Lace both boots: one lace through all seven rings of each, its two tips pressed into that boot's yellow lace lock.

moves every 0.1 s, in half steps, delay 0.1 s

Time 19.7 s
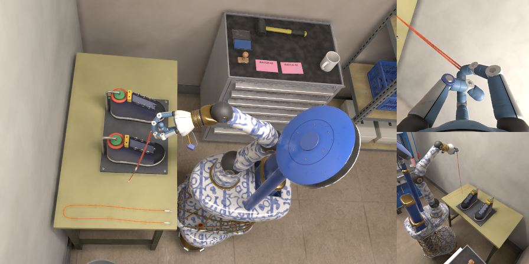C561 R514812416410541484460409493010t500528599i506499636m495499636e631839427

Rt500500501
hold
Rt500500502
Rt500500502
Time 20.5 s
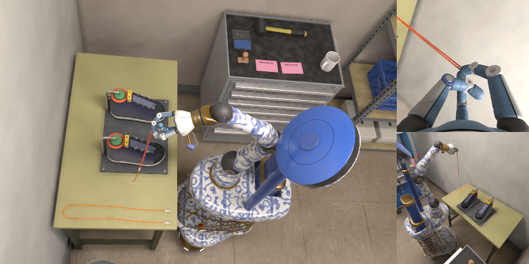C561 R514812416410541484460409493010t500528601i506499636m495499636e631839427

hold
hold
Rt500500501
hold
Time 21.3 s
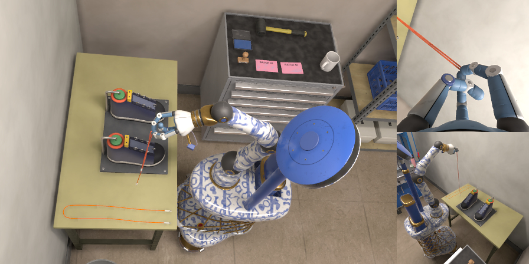C561 R514812416410541484460409493010t500528601i506499636m495499636e631839427

Rt500499497
hold
hold
hold
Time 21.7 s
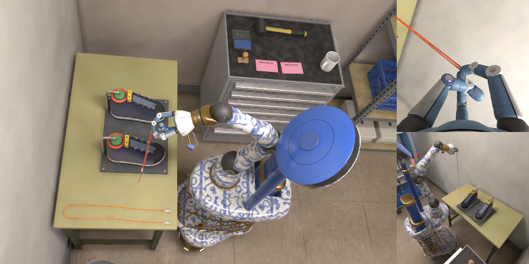C561 R514812416410541484460409493010t500527599i506499636m495499636e631839427

Rt500501501
hold
Rt500501502
Rt500500502
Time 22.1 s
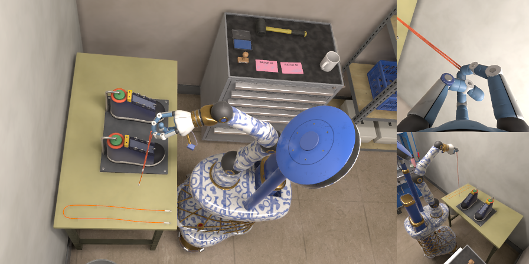C561 R514812416410541484460409493010t500528599i506499636m495499636e631839427

hold
Rt500499498
hold
hold
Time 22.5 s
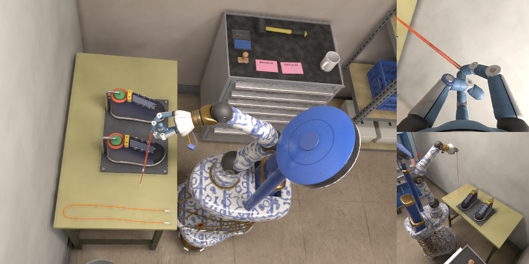C561 R514812416410541484460409493010t500528601i506499636m495499636e631839427

hold
hold
Rt500500501
Rt500501501
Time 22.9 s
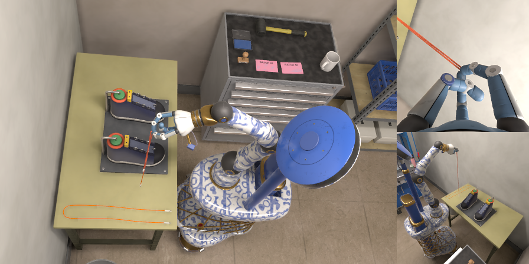C561 R514812416410541484460409493010t500527599i506499636m495499636e631839427

Rt500501502
Rt500501502
hold
Rt500499498
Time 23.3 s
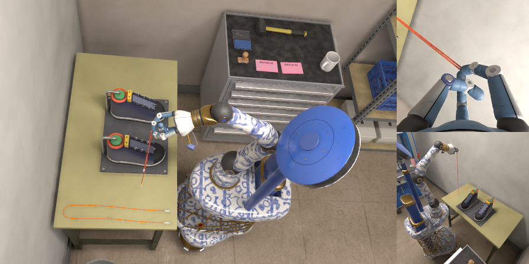C561 R514812416410541484460409493010t500528601i506499636m495499636e631839427

hold
hold
hold
hold
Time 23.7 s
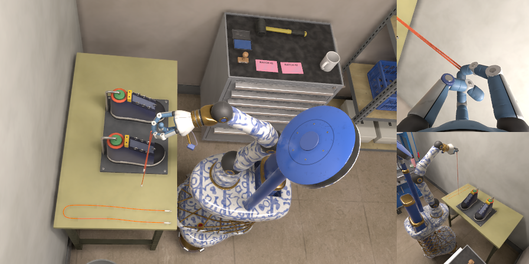C561 R514812416410541484460409493010t500527599i506499636m495499636e631839427

Rt500500501
Rt500501501
Rt500501502
Rt500501502
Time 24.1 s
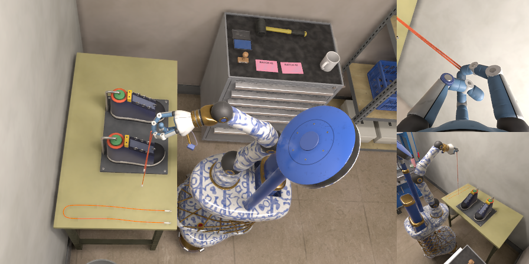C561 R514812416410541484460409493010t500527599i506499636m495499636e631839427

hold
Rt500499498
hold
hold
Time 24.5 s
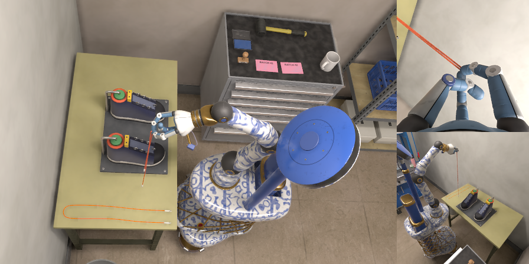C561 R514812416410541484460409493010t500528601i506499636m495499636e631839427

hold
hold
hold
Rt500501501
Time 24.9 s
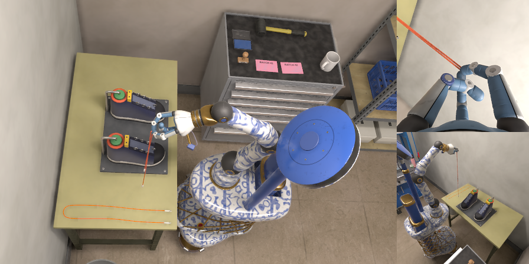C561 R514812416410541484460409493010t500527599i506499636m495499636e631839427

Rt500501502
Rt500501502
hold
Rt500499498
